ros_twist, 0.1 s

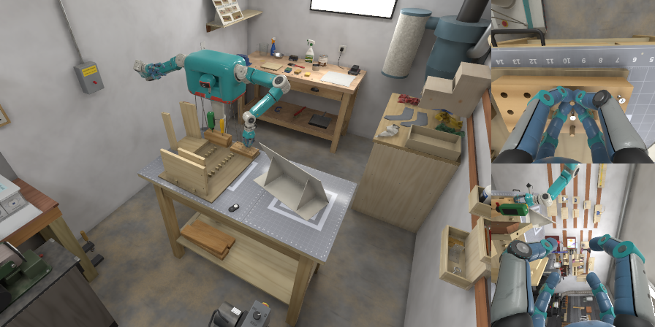R 351 -192 1409, 0 100 0, 71 0 71, 56, tips 0 -34 123, 35 0 123, 0 35 123, -35 0 123. L 309 466 1013, 1 0 -100, -69 72 -1, 2, tips 0 7 122, 8 0 122, 0 -8 123, -7 0 123. Base. Camera 1657 1228 2123, -67 -39 -63, -50 86 0

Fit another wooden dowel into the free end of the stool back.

right_twist: {linear: {x: 0.000, y: 0.000, z: 0.000}, angular: {x: 0.00, y: 0.00, z: 0.00}}
right_gripper: {position: 0.056}
right_thumb: {thumb_x: 0.000, thumb_y: 0.000, thumb_z: 0.000}
right_index: {index_x: 0.000, index_y: 0.000, index_z: 0.000}
right_middle: {middle_x: 0.000, middle_y: 0.000, middle_z: 0.000}
right_ring: {ring_x: 0.000, ring_y: 0.000, ring_z: 0.000}
left_twist: {linear: {x: 0.005, y: 0.002, z: 0.077}, angular: {x: 0.00, y: 0.00, z: 0.00}}
left_gripper: {position: 0.000}
left_thumb: {thumb_x: 0.000, thumb_y: 0.000, thumb_z: 0.000}
left_index: {index_x: 0.000, index_y: 0.000, index_z: 0.000}
left_middle: {middle_x: 0.000, middle_y: 0.000, middle_z: 0.000}
left_ring: {ring_x: 0.000, ring_y: 0.000, ring_z: 0.000}
cmd_vel: {linear: {x: 0.000, y: 0.000}, angular: {z: 0.00}}
